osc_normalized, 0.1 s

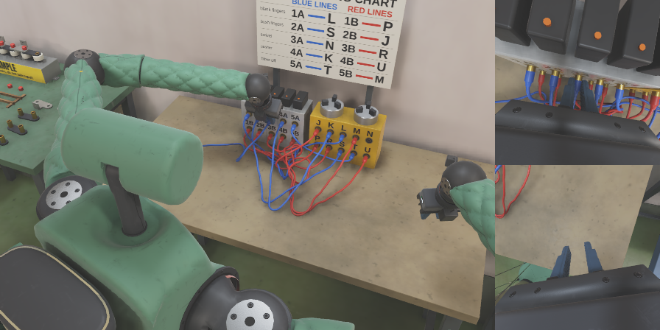R 679 -330 179, 32 28 -91, 65 -76 0, 27. L 836 286 121, 48 12 -87, 24 -97 0, 12. Base. Camera -256 -527 1076, 58 49 -65, 62 -78 -3

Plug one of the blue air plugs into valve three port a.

[-0.002, 0.000, 0.001, 0.000, 0.000, 0.000, 0.51, 0.000, 0.000, 0.000, 0.000, 0.000, 0.000, 0.51, 0.000, 0.000, 0.000]
